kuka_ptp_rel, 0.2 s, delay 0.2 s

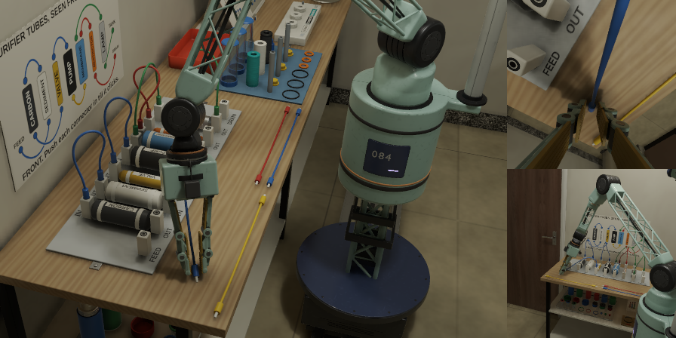R joints 35 47 104 50 27 71, 775 -381 38, 34 19 -92, -48 88 0, 24. Torso joints 155. Base. Camera 1765 -29 1075, -79 -18 -59, -26 96 5

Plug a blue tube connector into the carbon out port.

GRIP(0.0)
